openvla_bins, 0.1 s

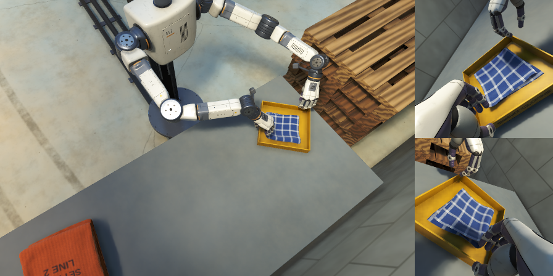R 272 -56 1257, -2 41 91, 99 16 -5, 29, tips 16 25 125, 21 68 125, 4 68 125, -12 69 122, -27 70 109. L 490 -188 1319, -2 40 92, 17 -90 40, 28, tips 15 -25 125, 21 -69 125, 4 -68 125, -13 -69 122, -28 -71 110. Base. Camera 2006, 2 -40 -91

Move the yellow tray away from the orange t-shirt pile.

128 127 125 128 128 128 76 128 128 128 128 128 128 128 128 128 128 128 128 128 128 128 128 127 125 128 128 128 75 128 128 128 128 128 128 128 128 128 128 128 128 128 128 128 128 128 128
